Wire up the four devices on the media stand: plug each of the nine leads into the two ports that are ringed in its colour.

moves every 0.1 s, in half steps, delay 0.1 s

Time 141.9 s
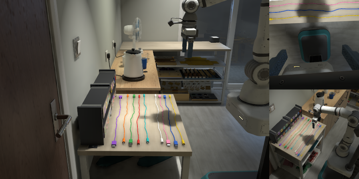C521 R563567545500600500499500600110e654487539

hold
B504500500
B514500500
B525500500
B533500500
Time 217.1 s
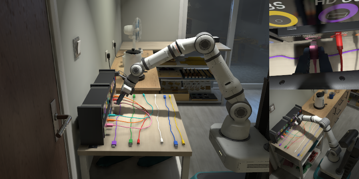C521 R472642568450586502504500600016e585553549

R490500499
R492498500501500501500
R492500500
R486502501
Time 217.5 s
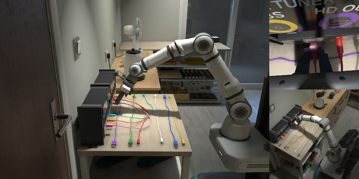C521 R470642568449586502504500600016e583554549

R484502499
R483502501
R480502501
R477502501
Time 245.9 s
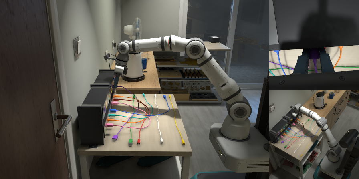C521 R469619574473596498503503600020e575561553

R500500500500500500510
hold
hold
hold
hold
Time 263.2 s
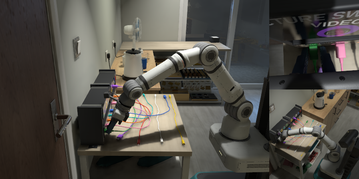C521 R465643491450587501504502600023e578560518

R510480498500494500500
R520470502500488497500
R529464504501478496500
R533468508501470493500
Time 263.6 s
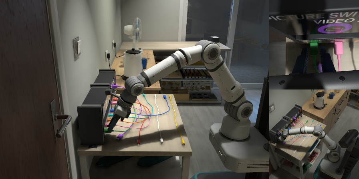C521 R468638491451587498497501600023e580558519

R533476511501464493500
R529486513501464493484
R528488514502464491500
R528490514504464493500
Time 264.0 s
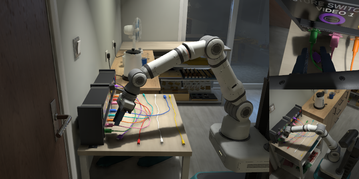C521 R475634493457590487472501596023e585554524

R525492514504464493500
R521494516504464493500
R517496520504464493500
R511500524505464494500
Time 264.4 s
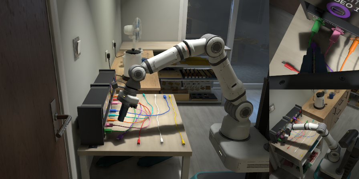C521 R480632496467592479448501585003e587553527

R504506522505464494500
R500512518505464494500
R498514511505464494500
R499514504507464495500
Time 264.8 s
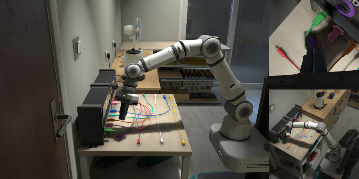C521 R481634501477594475427500568003e584554529

R499516499506464497500
R498516496506466497500
R498516493506470497500
R500512492506474497500
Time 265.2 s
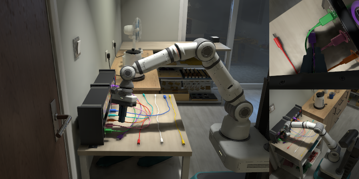C521 R480637500487596474412500547003e578558529

R500510494504478498500
R500506497503486500500
R501502499
hold
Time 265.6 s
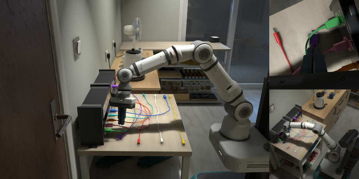C521 R480639499491597475406500534003e575560528

R500500500
hold
R497502500500506500500
R494504497500516500500
R491512495501520499500
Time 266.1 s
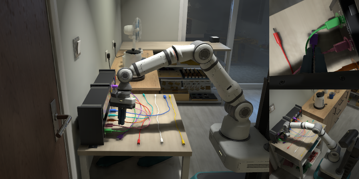C521 R480639499490597476407500536003e575560528

R490518493501518499500
R490524493500512500500
R495526493
R498528493
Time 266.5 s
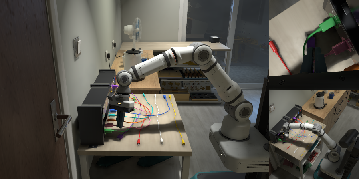C521 R478643498488597477412500547003e573562527

R500528492
R504522493
R510510492
R508502494501500501524
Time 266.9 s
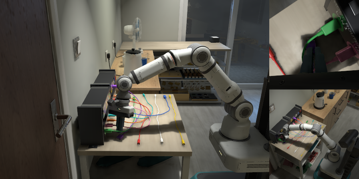C521 R478649496488597477412500548003e572563526

R506500497
R501500499500500500500
R500500500
hold
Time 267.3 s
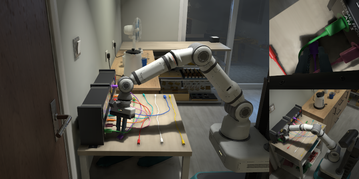C521 R479649495488597478412500548020e573562525

hold
hold
hold
R500506497500504500500
R498512496500510500500
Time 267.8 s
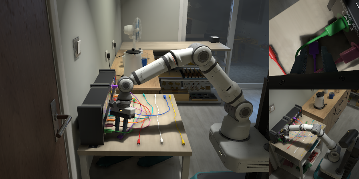C521 R479649495488597478412500548027e573563525

R498518496
R500518497
R501514499
R501510501
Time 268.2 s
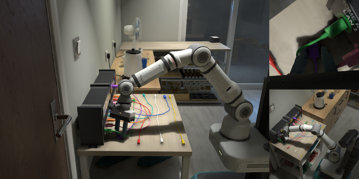C521 R478653495487597478414500552027e572563525

R501506501
R500504500499502499500
R500502500499502499473
R501500501500500500500
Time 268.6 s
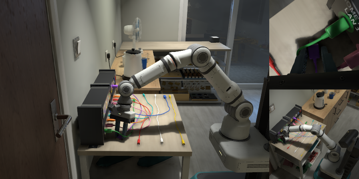C521 R478654495487597478415500552027e572564525

hold
hold
R500498500
R500492503500502500500
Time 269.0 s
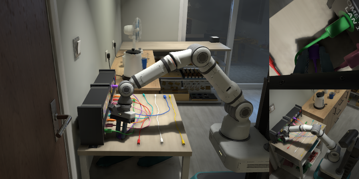C521 R479654495487597478415500552020e572563525

R502482507500506500500
R502474510500508500500
R503468511500510500500
R504464514500512500500
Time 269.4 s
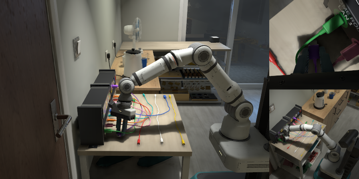C521 R479650496486597479417500555020e573562525

R505460512500514500500
R505458510500518500500
R503452506500522500500
R503446500500528500500
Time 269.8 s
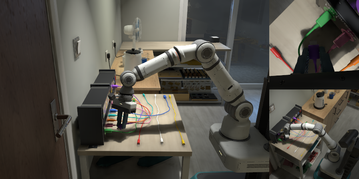C521 R480641499483597480424500565020e577559527

R503442497500534500500
R503440497501536501500
R501442496501536501500
R498444493500536500500
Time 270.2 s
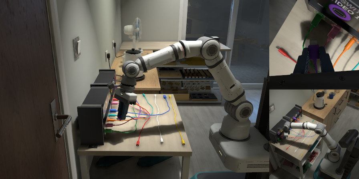C521 R480629498479597485443500582020e582556526

R493448493500536500500
R486454495500536500500
R478462494500538500500
R471478496500538500500
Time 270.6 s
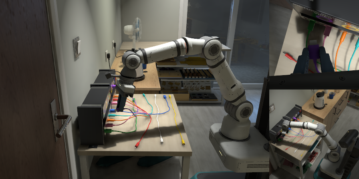C521 R478618497476597492467500594020e583555525

R470494497500536500500
R470506500500532500500
R475510501501530501500
R482512502501524501500
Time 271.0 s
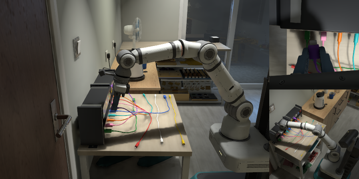C521 R472617497475597498492500600020e578559522

R487508502499518501500
R493506502499510501500
hold
hold
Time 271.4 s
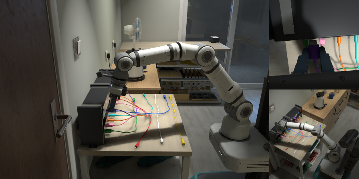C521 R470619497474597501504500600020e575562521

hold
hold
R496498499499502499500
R493498499
R490500499499502499500
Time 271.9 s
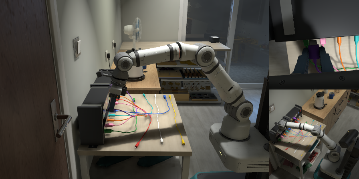C521 R469619497474597501504501600020e575562521

R492500500
R490500502
R489498501
R486498501
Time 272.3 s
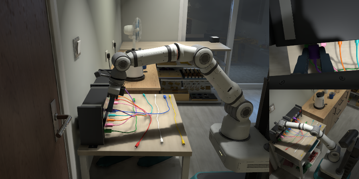C521 R468619497475597500505501600020e572564521

R483500501
R480500501
R480500501
R477500501
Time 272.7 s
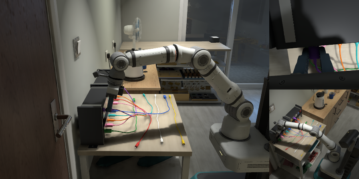C521 R466619497476597500505501600020e570566520

R483500501
hold
hold
R486500501
R492500500
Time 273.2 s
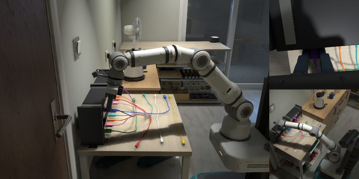C521 R466619497477597500505501600020e569567520

R494500500
R497500500
R499498501
hold
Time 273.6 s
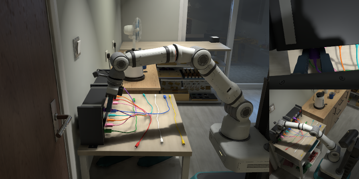C521 R466619497475597500505501600020e571565520

hold
R499500501500500500510
R499500501500500500509
hold
R501498499
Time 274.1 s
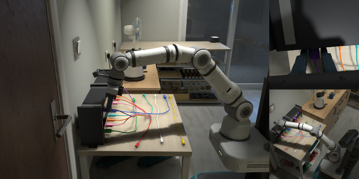C521 R466619497475597500505501600030e571565520

R504492498500502500500
R510480501500506500500
R518470516501514501500
R526466540501520501500
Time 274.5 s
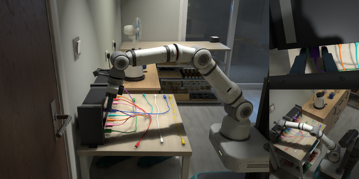C521 R467617497475597501507501600029e572565520

R529474566500526500500
R527488589500528500500
R525498601500528500496
R525500604500530500500
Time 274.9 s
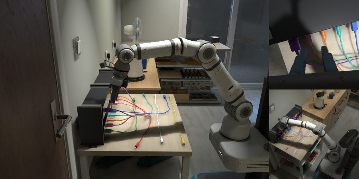C521 R473612510475597506525501597029e578558526

R525498604500530500500
R524498605500528500500
R524500605501528499500
R525502604501530499500
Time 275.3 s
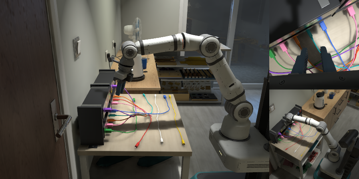C521 R478612532477597510545501589025e585553534

R525502604501530499500
R525502604501528501500
R524504602501528501500
R525504604501530499500
